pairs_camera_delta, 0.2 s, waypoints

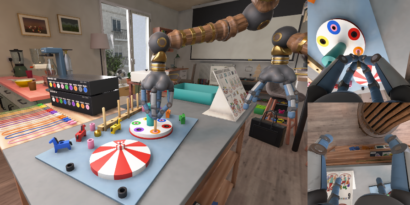R 518 14 715, 1 96 28, -100 1 -3, 195, tips 0 -110 179, 109 0 179, 0 109 179, -109 0 179. L 9 50 677, -4 97 23, 98 9 -19, 9, tips 0 13 179, 13 -1 180, 1 -16 179, -16 0 180. Base. Camera 346, 0 -96 -28

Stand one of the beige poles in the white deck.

R: position x=+0 y=+0 z=+0 rotation rx=+0.1 ry=+0.0 rz=+0.1 | L: position x=+0 y=-15 z=-4 rotation rx=+0.0 ry=+0.1 rz=+0.0 grip=+18 thumb thumb_x=+0 thumb_y=+10 thumb_z=+0 index index_x=+12 index_y=+0 index_z=-1 middle middle_x=-1 middle_y=-10 middle_z=-1 ring ring_x=-9 ring_y=+0 ring_z=-1 | base forward=-1 left=+0 turn_left=+0.0
